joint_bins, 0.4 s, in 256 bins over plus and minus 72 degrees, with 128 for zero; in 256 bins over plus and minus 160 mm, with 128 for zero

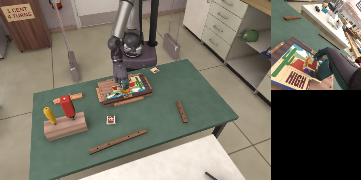R joints 21 1 0 124 44 31 -69, 440 -55 912, -1 1 -100, 96 27 0, 43, tips 15 18 124, 24 76 125, 6 76 125, -10 43 56, -22 42 51. Torso joints 557. Base. Camera 1212 -4 1675, -69 1 -73, 2 100 0

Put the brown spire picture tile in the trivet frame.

140 139 119 118 135 142 105 75 128 128 128 128 128 128 128 128 128 128 128 128 128 128 128 128 128 128 128
